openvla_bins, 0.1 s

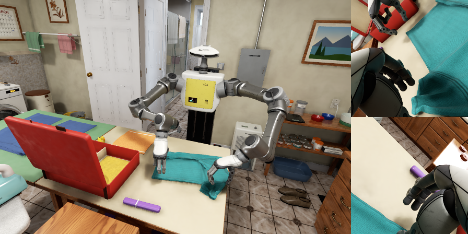R -64 250 915, -4 89 44, -8 44 -89, 42, tips 14 21 134, 26 80 135, 7 80 135, -10 43 71. L 208 294 847, -11 95 28, 99 14 -8, 53, tips 13 -16 134, 25 -86 136, 6 -86 135, -11 -86 131. Base. Camera 1497, 4 -92 -40

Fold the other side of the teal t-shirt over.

128 128 128 128 128 128 104 128 128 128 128 128 128 128 128 128 128 128 128 123 131 127 130 133 128 132 128 128 128 128 128 128 128 128 128 128 128 128 128 128 128
